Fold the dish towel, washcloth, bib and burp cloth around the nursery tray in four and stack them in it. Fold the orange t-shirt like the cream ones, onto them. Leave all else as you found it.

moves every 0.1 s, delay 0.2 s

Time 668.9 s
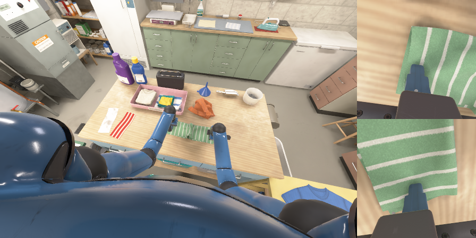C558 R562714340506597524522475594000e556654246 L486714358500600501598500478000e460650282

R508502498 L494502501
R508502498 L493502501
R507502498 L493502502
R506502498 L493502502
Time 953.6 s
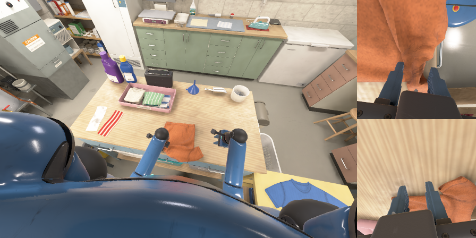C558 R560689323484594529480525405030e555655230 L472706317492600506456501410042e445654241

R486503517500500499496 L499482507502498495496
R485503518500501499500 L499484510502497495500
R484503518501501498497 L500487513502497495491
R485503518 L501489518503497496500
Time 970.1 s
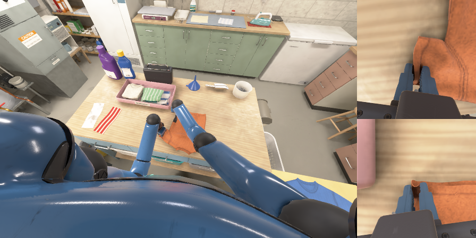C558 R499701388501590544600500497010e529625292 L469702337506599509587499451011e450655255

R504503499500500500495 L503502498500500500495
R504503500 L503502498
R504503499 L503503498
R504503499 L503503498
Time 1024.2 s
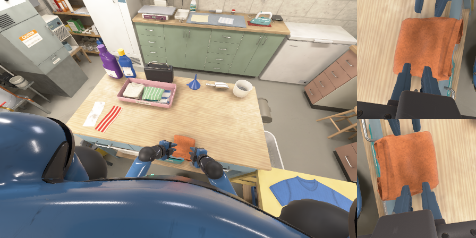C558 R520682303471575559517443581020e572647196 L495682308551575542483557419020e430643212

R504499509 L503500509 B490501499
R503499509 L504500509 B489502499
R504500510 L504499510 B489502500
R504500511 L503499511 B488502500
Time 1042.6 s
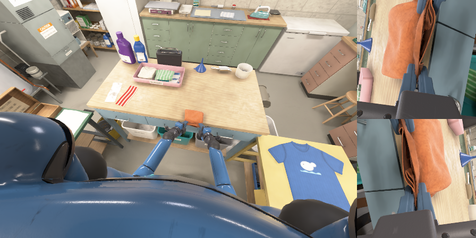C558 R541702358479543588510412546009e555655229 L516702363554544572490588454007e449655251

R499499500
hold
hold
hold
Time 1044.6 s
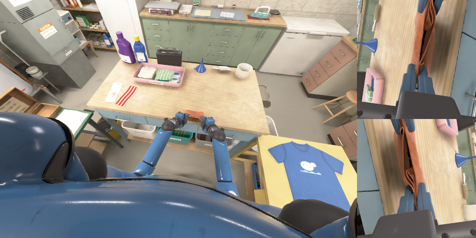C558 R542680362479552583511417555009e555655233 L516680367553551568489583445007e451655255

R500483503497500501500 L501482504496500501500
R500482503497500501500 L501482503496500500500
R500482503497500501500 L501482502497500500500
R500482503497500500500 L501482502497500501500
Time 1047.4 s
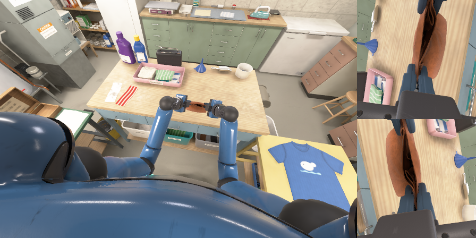C558 R542649363476564573514428568009e556652252 L517649368551564557486572432007e459652272

B508517500
B511523500
B514529500
L497501502500500500500 B517536500
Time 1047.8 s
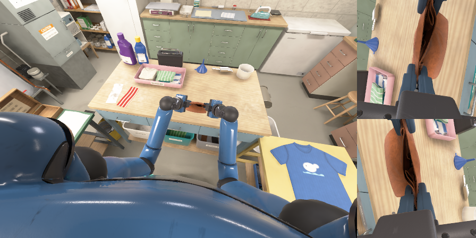C558 R542649364476564573514428568009e555652253 L517649369551564557486572432007e458653273

B519541501
L499500500 B522545501
B524549500
B526554500
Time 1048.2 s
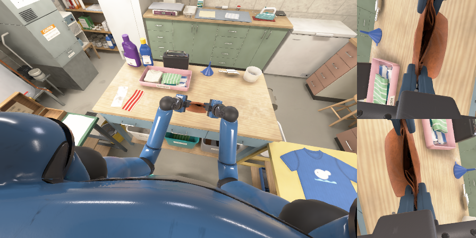C558 R542649363476564573514428568009e555652252 L517649369551564557486572432007e459653273

B528557500
B529559500
B530562500
B530563501
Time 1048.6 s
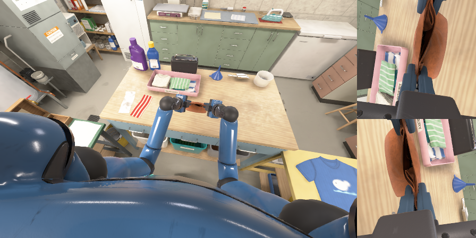C558 R542649363476564573514428568009e559652250 L517649368551564557486572432007e462652270

B530563501
B530562500
B529561500
B529560500
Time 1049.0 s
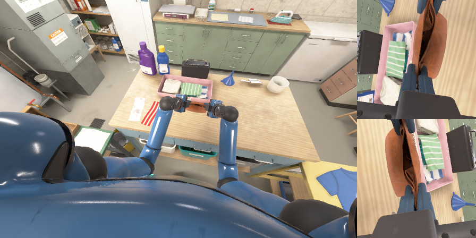C558 R542649363476564573514428568009e559652250 L517649368551564557486572432007e462652270

B527557500
B526553500
B524549501
B522545501
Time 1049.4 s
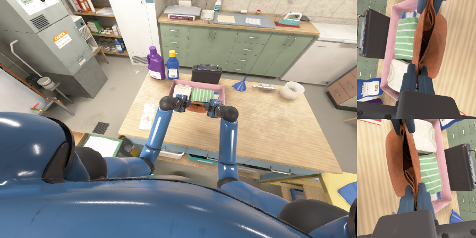C558 R542649363476564573514428568009e556652251 L517649368551564557486572432007e460652272

B519540500
B517535500
B514529500
B511523500
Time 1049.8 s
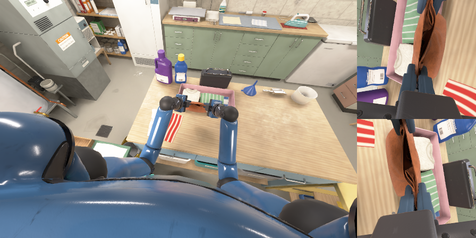C558 R542649363476564573514428568009e556652251 L517649368551564557486572432007e459652272

B508516500
B504509500
hold
hold
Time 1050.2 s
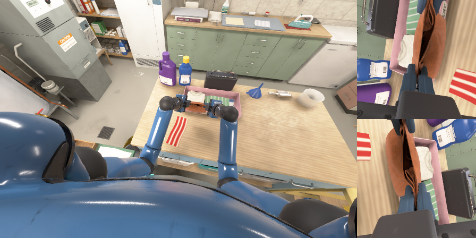C558 R542649363476564573513428568009e557652251 L517649368551564557486572432007e460652271

hold
hold
hold
hold
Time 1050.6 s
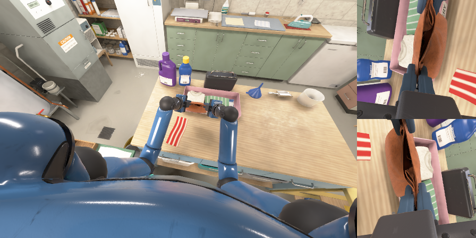C558 R542649363476564573514428568009e555652252 L517649369551564557486572432007e458653273

hold
hold
hold
hold
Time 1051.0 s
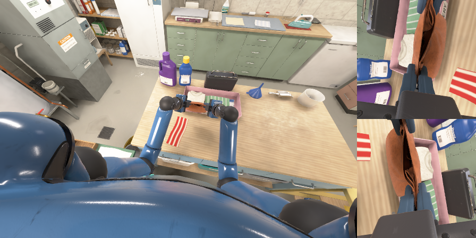C558 R542649363476564573514428568009e556652252 L517649368551564557486572432007e459652272

hold
hold
hold
R500499500 L500499500
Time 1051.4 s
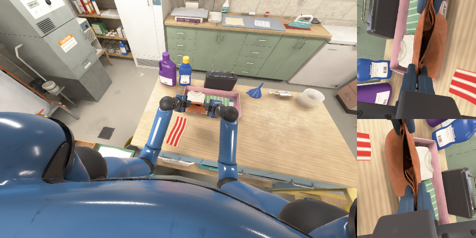C558 R542649363476564573514428568009e555652252 L517649368551564557486572432007e459652272

Re500505504 Le501505503
Re500509506 Le503509506
Re500512508 L500499500e503511507
Re500512509 Le504512509
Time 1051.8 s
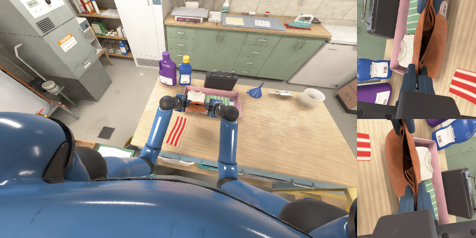C558 R542647363476564573514428568009e556652253 L517647369551564557486572432007e459652274

Re500514511 Le504514510
Re500515512 Le505515511
Re500515513 Le505515512
Re500515514 Le506515512
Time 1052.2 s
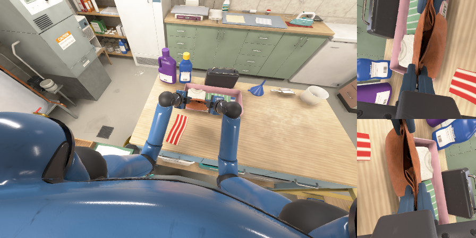C558 R542639363476564573514428568009e556651257 L517639368551564557486572432007e461651277

Re500515514 Le506515513
Re500514514 Le506514513
Re500513513 Le505513512
Re500511511 L500500500e505511510
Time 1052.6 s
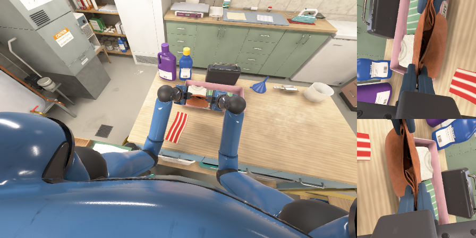C558 R542630363476564573514428568009e556649263 L517630368551564557486572432007e464649283

Re500508509 Le504509508
R500500499e500506507 L500500499e503506506
Re500504504 Le502504504
hold
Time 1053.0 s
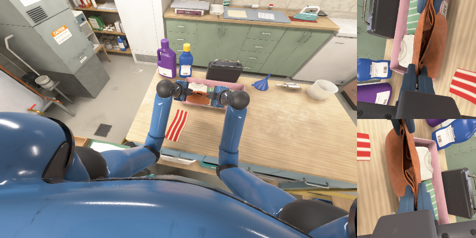C558 R542624363476564573514428568009e556647268 L517624368551564557486572432007e465647287

hold
L500500500
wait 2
R499502503499500500500 L500502502499500500500
R499504505498500500500 L500503505498500500500
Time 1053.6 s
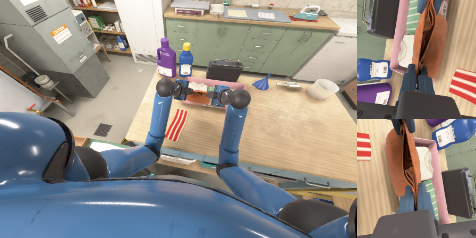C558 R542624363476564573514428568009e556647268 L517624368551564557486572432007e466647287

R500504506498500501500 L499504507498500501500
R500505507497500501500 L499505507497500501500
R500505507497500501500 L499505507497500500500
R499505508497500501500 L499505508497500500500
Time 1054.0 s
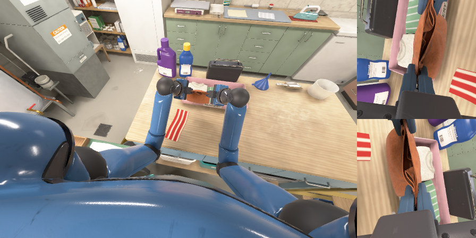C558 R542626366476567571514431571009e556646270 L517626371550567555485569429007e466646289

R499505509496501501500 L500505509496500501500
R500505509496501501500 L500505509496500501500
R500505510496500501500 L500506509496500501500
R500505510496500501500 L500506510496500501500
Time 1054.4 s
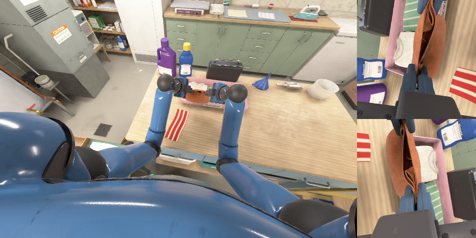C558 R541628369475570567516434574009e556644274 L517628375550570552485566426007e466644293

R500505510496500500500 L500505511496500501500
R501505511496500501500 L500505511496500501500
R501505511496500501500 L500504512496500501500
R501504512496500501500 L500504512496500501500
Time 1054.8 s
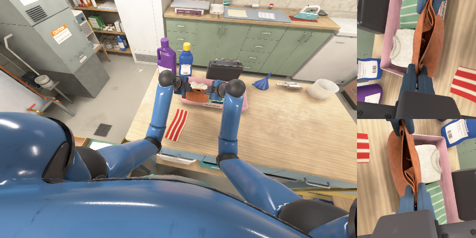C558 R541631374474573563516439578009e556641279 L517631379549573547484561422007e467641297

R500504512495500501500 L501503512496500501500
R500503512495500501500 L501503512495500501500
R501503513496500501500 L500503513496500501500
R501503513496500501500 L500503513496500501500
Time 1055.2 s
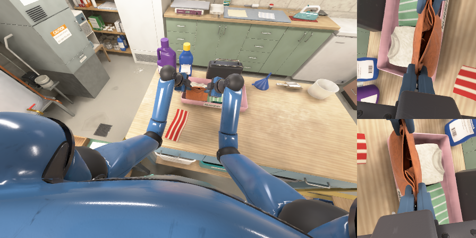C558 R542633380473577557517445582009e556637285 L517633385548577542483555418007e468638303

R501502512496500501500 L501503512496500501500
R502502512497501501500 L502502512496500501500
R502501512497501500500 L502502512496500501500
R502501512496500500500 L502501512497500500500
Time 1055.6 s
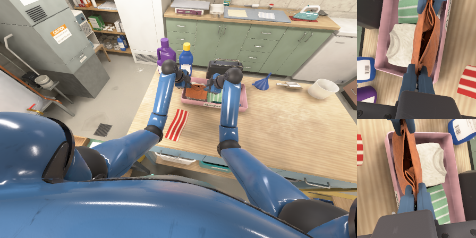C558 R542634386472580553518451585008e557633290 L517634391547580537482549415007e469633309

R502502511497500501500 L502501512498500500500
R503501511498500501500 L502501511498500501500
R503500511 L502500511498500501500
R502500511499500500500 L502500511498500500500
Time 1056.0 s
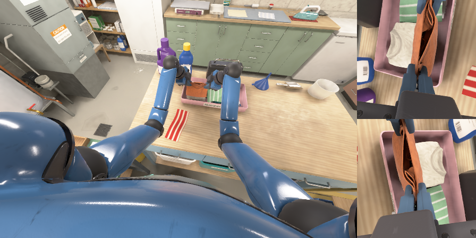C558 R543635391472583549519455587008e558628295 L518635396546582533481545413007e470629313

R502501510498500500500 L502501510
R502501509 L502501509499499500500
R502500508499500501500 L502500508
R502500507499500501500 L502500508499500500500
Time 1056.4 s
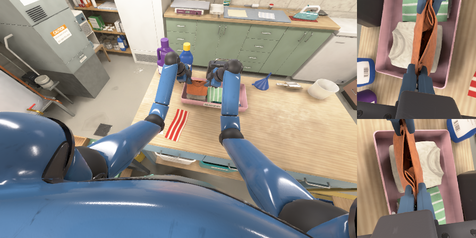C558 R544636396471584546519457589008e558624299 L519636401546583531481543412007e471625317

R502500507499500500500 L501500507
R501499506 L501500506499500501500
R501499503
hold
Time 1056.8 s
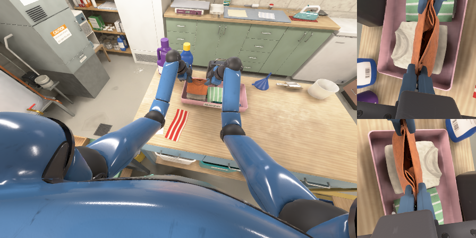C558 R545636399471584545519459589008e559621301 L520636405545584530481541411007e471622319

hold
hold
hold
R499500500
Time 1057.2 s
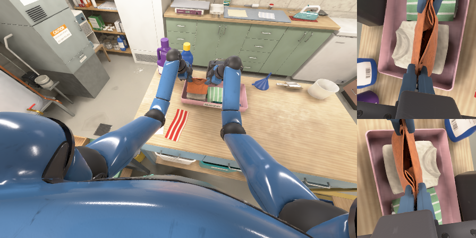C558 R545636400471584545519459589008e559621301 L520636405545584529481541411007e472622320

L499499500
hold
hold
hold
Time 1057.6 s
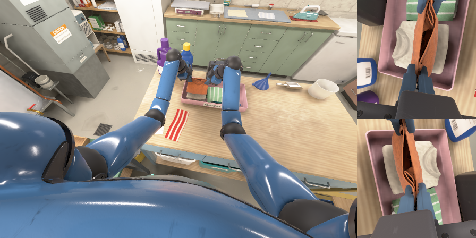C558 R545636400471584545519459589008e559621301 L520636405545584529481541411007e472622320

hold
hold
hold
hold
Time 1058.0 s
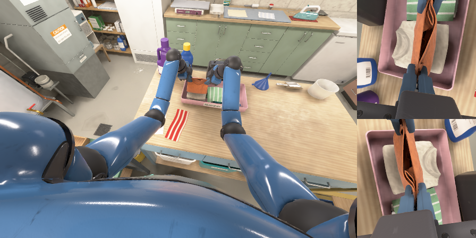C558 R545636400471584545519459589008e559621301 L520636405545584529481541411007e472622320

hold
hold
hold
hold
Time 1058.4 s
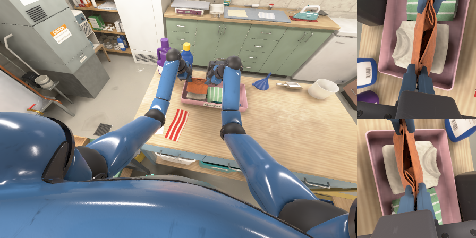C558 R545636400471584545519459589008e559621301 L520636405545584529481541411007e472622320

hold
hold
hold
hold
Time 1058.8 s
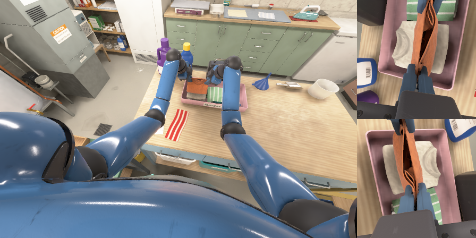C558 R545636400471584545519459589008e559621301 L520636405545584529481541411007e472622320

R500499499499500500500 L500499499499500500500
R500499497 L500499498
R499499496498500501500 L499499496498500500500
R499498495497500501500 L499498494497500500500
R499497494497500500500 L499497494497500501500
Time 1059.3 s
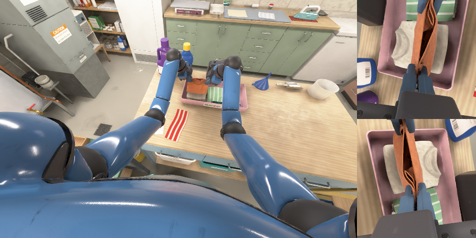C558 R545636399470585544519461590008e559620301 L520636404545585528481539410007e472621320

R499498493497500500500 L498498494497500501500
R498498494496500501500 L498498494496500501500
R498498493496500501500 L498498493496500501500
R499499493496500501500 L499499493496500500500
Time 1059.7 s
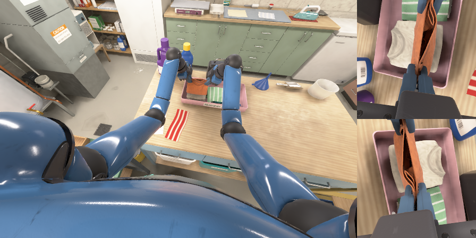C558 R544635397470587540519464591008e559620302 L519635402544587524481535409007e472621320

R499500493496500501500 L499499493496500501500
R499499493496500501500 L498499493496500501500
R498500492497500501500 L498500492496500501500
R498500492497500501500 L498500492497500501500
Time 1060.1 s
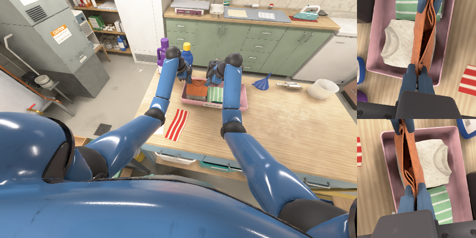C558 R544635394469588535520470593008e559619302 L519635399543588519480530407007e472620321

R498500492497500501500 L499500492497500500500
R498499492497500501500 L499500492497500500500
R499501492496500500500 L498500493497500501500
R499501494496500500500 L499500494496500501500
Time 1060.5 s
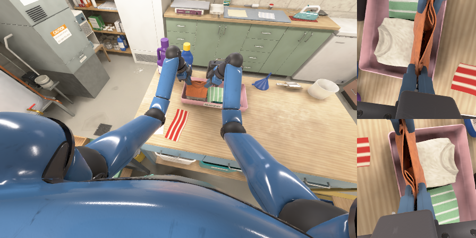C558 R543635391467589531520475595008e559620302 L518635396542589515480525405007e472621320

R499500497497500501500 L499501496
R499501498498500501500 L499501498498500500500
R500503499 L500502500498500500500
R500504500499500500500 L500504501
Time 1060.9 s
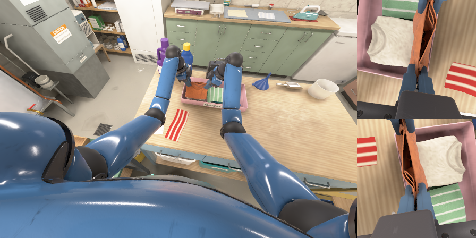C558 R543635388467591526521480596008e559619302 L517635394541590511480521404007e472621321

R501505501 L500505501499500501500
R500505502499500500500 L500505501
R500505503 L501505502
R501504503 L501505503499500500500
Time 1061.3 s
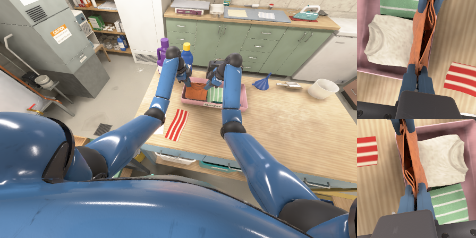C558 R543637389467591525521481596008e559619302 L518637394541591509480518404007e472620321

R502504504 L501503505
R502503507 L501502507
R502502509499500500500 L502503508
R502502509 L502503509
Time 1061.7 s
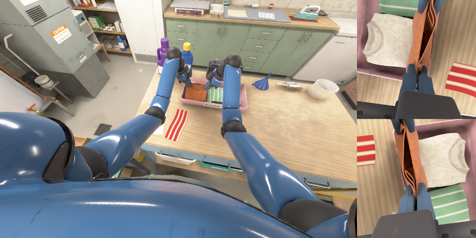C558 R543640391467591525521482596008e559618303 L518639397541591508480518404007e472618322

R502502510 L502502510
R502502510 L502502510
R502502509 L502502509
R502502508 L501502508
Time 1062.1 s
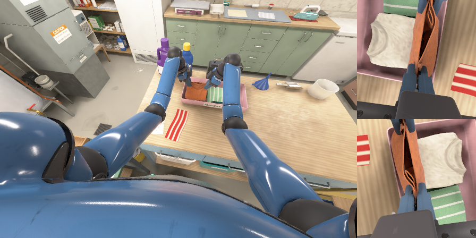C558 R544641395467591524521482596008e560614306 L519641400541591508480517404007e473615325

R502502507501500500500 L501503507501500500500
R501503506 L502503507
R501503507 L502503506
R501503506501500500500 L501502506
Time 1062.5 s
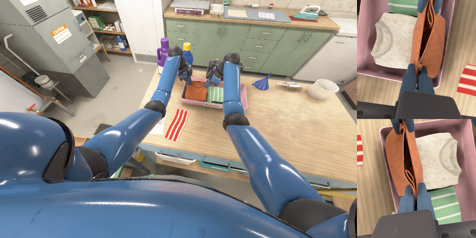C558 R545642399467591524520482596008e560611308 L520642405541591509480518404007e473612326

R502503505 L501503506501500500500
R501503505 L501503505
R501502505 L501503504
R501502505 L501502505
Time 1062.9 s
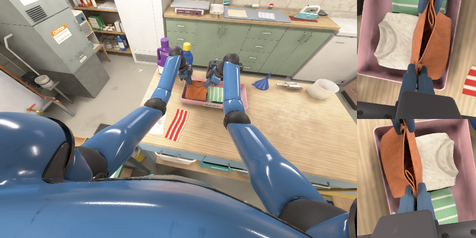C558 R546644402466591525520481596008e560608309 L520644407541591509480519404007e473610328

R501503504501500500500 L501502504
R501503504 L501502504501500499500
R501502503 L501502503
R501501503 L500502502
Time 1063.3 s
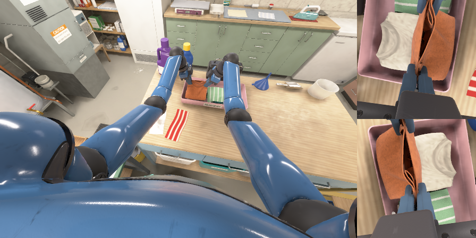C558 R546645404466591526520480596008e561606310 L521645409541591510480520404007e474608329

L500501502
hold
hold
hold
